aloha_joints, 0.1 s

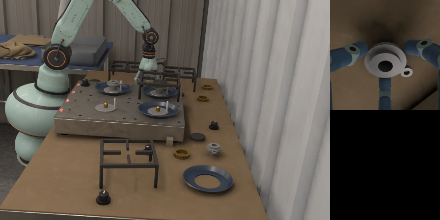R joints -9 9 118 -2 42 101, 379 58 31, 0 0 -100, -1 -100 0, 53, tips 0 -33 146, 31 17 147, -31 18 147. Torso joints 181. Base. Camera 450 -1790 659, 1 93 -37, 100 2 7
[-0.149, 0.161, 2.067, -0.042, 0.730, 1.754, 0.37, 0.000, -0.033, 0.146, 0.031, 0.017, 0.147, -0.031, 0.018, 0.147, 0.181, 0.000, 0.000, 0.000]

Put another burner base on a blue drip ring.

[-0.149, 0.161, 2.067, -0.042, 0.730, 1.754, 0.32, 0.000, -0.031, 0.146, 0.027, 0.016, 0.147, -0.027, 0.016, 0.147, 0.181, 0.000, 0.000, 0.000]
